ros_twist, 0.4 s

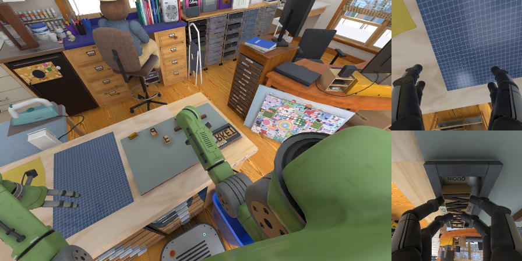R 463 -293 52, -1 -46 -89, 99 10 -6, 45, tips 18 -30 146, 18 31 147, -18 15 143, -18 -15 144. L 436 385 95, 2 1 -100, -18 -98 -1, 126, tips 18 74 147, 18 -74 147, -18 -74 147, -18 74 147. Base. Head -26 51. Camera 101 -32 690, 56 -27 -78, -44 -90 0

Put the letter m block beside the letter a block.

right_twist: {linear: {x: -0.006, y: 0.000, z: -0.002}, angular: {x: 0.01, y: 0.02, z: 0.00}}
right_gripper: {position: 0.030}
right_thumb: {thumb_x: 0.000, thumb_y: 0.000, thumb_z: 0.000}
right_index: {index_x: 0.000, index_y: 0.000, index_z: 0.000}
right_middle: {middle_x: 0.000, middle_y: 0.000, middle_z: 0.000}
right_ring: {ring_x: 0.000, ring_y: 0.000, ring_z: 0.000}
left_twist: {linear: {x: 0.000, y: 0.000, z: 0.000}, angular: {x: 0.00, y: 0.00, z: 0.00}}
left_gripper: {position: 0.126}
left_thumb: {thumb_x: 0.000, thumb_y: 0.000, thumb_z: 0.000}
left_index: {index_x: 0.000, index_y: 0.000, index_z: 0.000}
left_middle: {middle_x: 0.000, middle_y: 0.000, middle_z: 0.000}
left_ring: {ring_x: 0.000, ring_y: 0.000, ring_z: 0.000}
cmd_vel: {linear: {x: 0.000, y: 0.000}, angular: {z: 0.000}}
head: {pan: 0.00, tilt: 0.00}
